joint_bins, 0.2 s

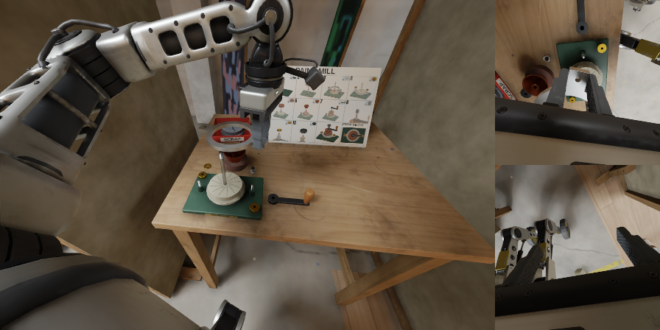R joints 18 130 -22 131 121 -67 20, 269 -380 155, 0 0 -100, 0 -100 0, 110. L joints 104 39 -85 103 -75 101 -24, 418 142 202, 0 0 -100, -100 0 0, 28. Torso joints 373. Base. Head 25 42. Camera 116 35 412, 67 31 -67, 42 -91 0

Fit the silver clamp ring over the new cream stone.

128 128 128 128 128 128 128 255 129 137 127 141 130 126 174 36 128 128 128 128 128 128
